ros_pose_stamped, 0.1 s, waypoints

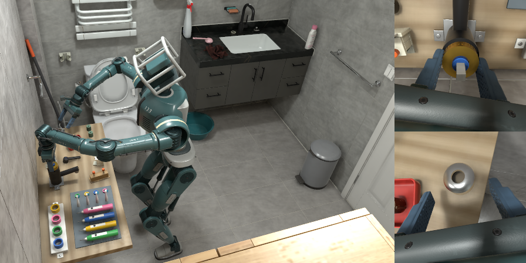R 527 -297 66, 58 26 -77, 41 -91 0, 79. L 605 91 125, -1 2 -100, 19 98 1, 46. Base. Camera 467 1479 1492, -30 -70 -65, -94 33 9
right_pose: {position: {x: 0.5269, y: -0.2966, z: 0.0664}, orientation: {x: -0.919, y: -0.199, z: -0.332, w: 0.070}}
right_gripper: {position: 0.0785}
left_pose: {position: {x: 0.6045, y: 0.0911, z: 0.1246}, orientation: {x: -0.096, y: -0.995, z: -0.008, w: 0.007}}
left_gripper: {position: 0.0463}
base: {forward: 0.0000, left: 0.0000, turn_left: 0.000}

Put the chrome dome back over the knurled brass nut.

right_pose: {position: {x: 0.5263, y: -0.2961, z: 0.0675}, orientation: {x: -0.920, y: -0.195, z: -0.332, w: 0.067}}
left_pose: {position: {x: 0.6017, y: 0.0917, z: 0.1247}, orientation: {x: -0.228, y: -0.974, z: -0.006, w: 0.014}}
left_gripper: {position: 0.0366}
base: {forward: -0.0006, left: 0.0005, turn_left: 0.000}
